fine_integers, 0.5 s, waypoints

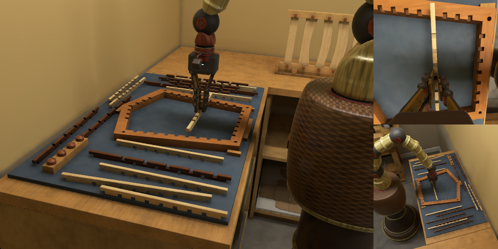R 503 -29 77, -1 0 -100, -100 -7 1, 9. Base. Camera 181 1062 537, 29 -86 -42, -94 -34 4
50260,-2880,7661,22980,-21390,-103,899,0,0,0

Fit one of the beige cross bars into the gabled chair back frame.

50415,-2790,6048,22460,-20907,-980,0,-1,8,2
